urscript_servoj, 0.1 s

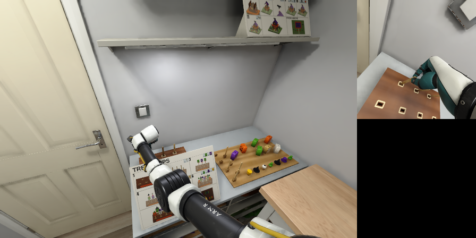R joints 53 -13 37 -22 -55 23, 703 -114 147, 1 0 -100, 99 -15 1, 0, tips 16 42 125, 17 55 125, 7 45 63, -10 43 56, -22 42 51. Torso joints 456. Base. Head -23 33. Camera 75 -38 759, 77 -33 -55, -40 -92 0
servoj([0.9199, -0.2219, 0.6426, -0.3841, -0.9580, 0.4099])
rq_move(255)
set_thumb([0.016, 0.042, 0.125])
set_index([0.017, 0.055, 0.125])
set_middle([0.007, 0.045, 0.063])
set_ring([-0.010, 0.043, 0.056])
set_little([-0.022, 0.042, 0.051])
set_torso([0.456])
set_base([0.000, 0.000, 0.0000])
set_head([-0.4090, 0.5744])

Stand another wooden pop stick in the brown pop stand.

servoj([0.9186, -0.2203, 0.6214, -0.3884, -0.9367, 0.4183])
set_thumb([0.018, 0.050, 0.122])
set_index([0.018, 0.046, 0.122])
set_little([-0.021, 0.042, 0.051])
set_base([0.000, 0.000, 0.0001])
